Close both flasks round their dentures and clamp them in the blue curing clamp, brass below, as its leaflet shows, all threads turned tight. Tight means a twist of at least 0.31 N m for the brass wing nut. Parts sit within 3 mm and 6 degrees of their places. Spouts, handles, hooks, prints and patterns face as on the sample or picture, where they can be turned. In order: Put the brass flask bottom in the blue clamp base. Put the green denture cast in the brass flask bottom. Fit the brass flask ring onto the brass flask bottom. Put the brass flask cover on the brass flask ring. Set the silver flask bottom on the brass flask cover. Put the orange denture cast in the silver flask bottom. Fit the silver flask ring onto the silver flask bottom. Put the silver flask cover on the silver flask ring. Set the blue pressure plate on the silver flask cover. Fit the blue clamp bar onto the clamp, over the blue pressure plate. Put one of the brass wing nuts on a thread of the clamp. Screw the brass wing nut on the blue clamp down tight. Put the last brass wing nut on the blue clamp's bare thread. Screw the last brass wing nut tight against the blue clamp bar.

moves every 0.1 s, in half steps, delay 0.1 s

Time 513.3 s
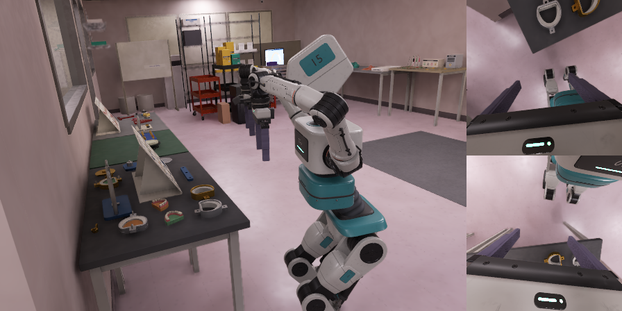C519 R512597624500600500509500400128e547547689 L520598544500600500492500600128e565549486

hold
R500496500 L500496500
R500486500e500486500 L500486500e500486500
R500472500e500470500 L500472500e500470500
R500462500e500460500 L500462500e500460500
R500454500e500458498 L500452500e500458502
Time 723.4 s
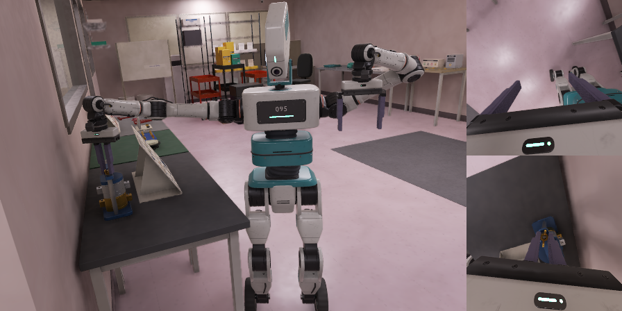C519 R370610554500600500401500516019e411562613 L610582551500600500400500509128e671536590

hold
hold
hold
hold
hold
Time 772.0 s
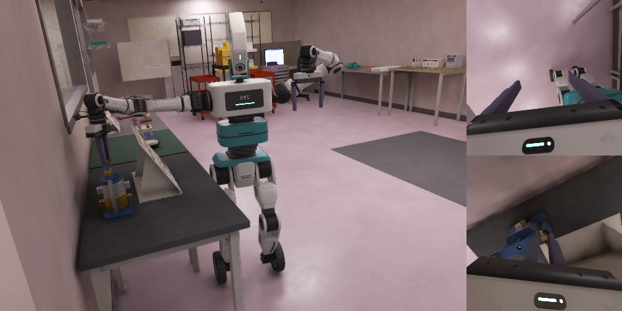C519 R355611590500600500520500598020e376565659 L586583661500600500403500477128e631536717

R500500500500520500500
R500500500500518500500
R502500500500514500500
R502500500500512500500
R500500500500500500500
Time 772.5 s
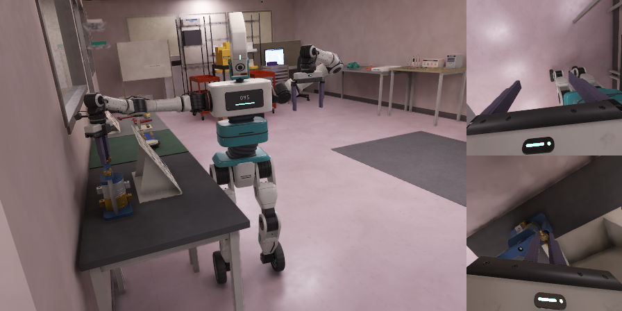C519 R355611590500600500528500596020e376565659 L586583661500600500403500477128e631536717

hold
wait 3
R500500500500498500511
hold
hold
hold
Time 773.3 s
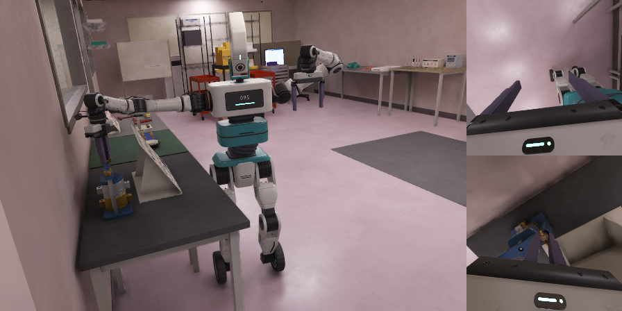C519 R355611590500600500529500596028e376565659 L586583661500600500403500477128e631536717

hold
hold
R500496500
R502480500
R504462502
R514452507
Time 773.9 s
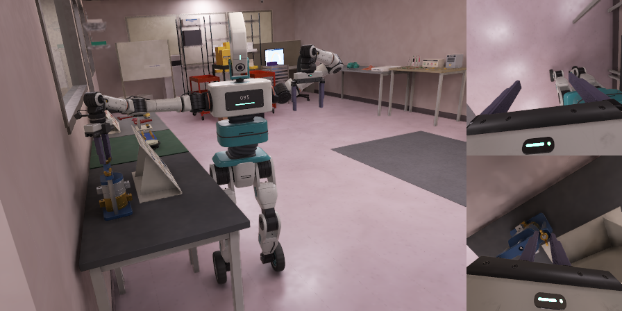C519 R355609590500600500528500596031e377565659 L586583661500600500403500477128e631536717

R525448510
R529446512e500476502
R533452514e497466512
R537456514e497462518
R539460517e497462518
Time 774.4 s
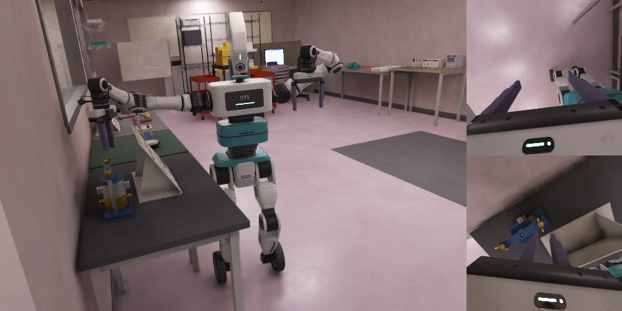C519 R361595593500600499528501596031e377559660 L586583661500600500403500477128e631535717

R541456519e499462520
R549450521e503454522
R553448523e505450522
R541458521e505460518
R527474514502500498500e505472510
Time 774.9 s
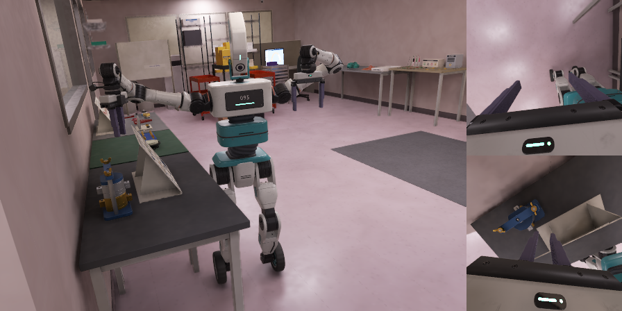C519 R374582598499600499528501596031e377548666 L586583661500600500403500477128e631536717

R512488505e506484504
hold
R500500500
hold
hold
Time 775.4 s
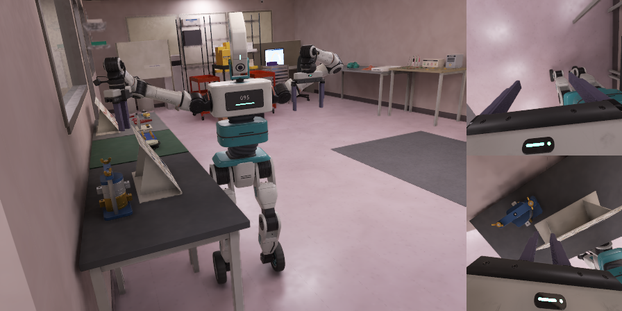C519 R378579600500600500528500596031e378544668 L586583661500600500403500477128e631536717

hold
hold
hold
hold
hold
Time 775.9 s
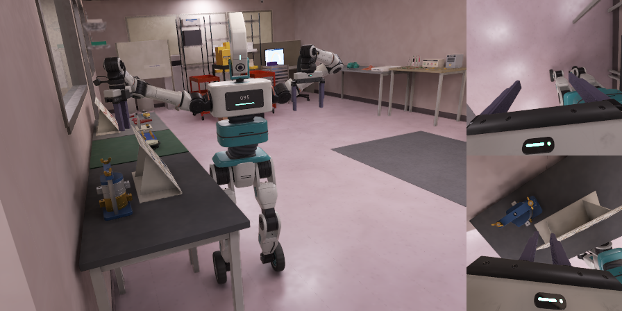C519 R378579600500600500528500596031e378544668 L586583661500600500403500477128e631536717

hold
hold
hold
hold
hold
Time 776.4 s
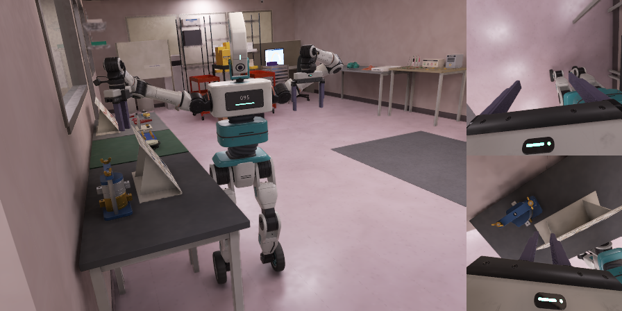C519 R378579600500600500528500596031e378544668 L586583661500600500403500477128e631536717

done
